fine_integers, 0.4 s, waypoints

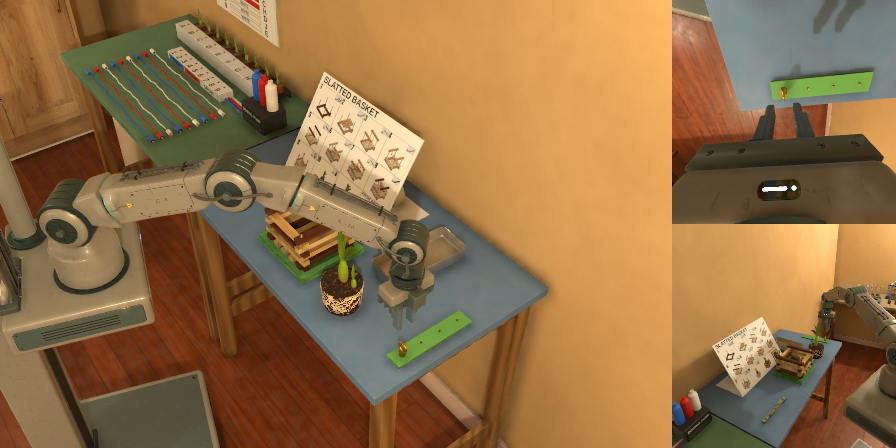R 675 -333 122, 0 0 -100, 95 30 0, 26. Base. Camera 245 -1260 1298, 22 71 -66, 95 -31 -2
67464,-33326,12249,18572,25325,-62,2553,0,0,0

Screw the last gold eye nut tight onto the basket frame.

67506,-33623,3668,18313,25560,63,2553,1,0,-5
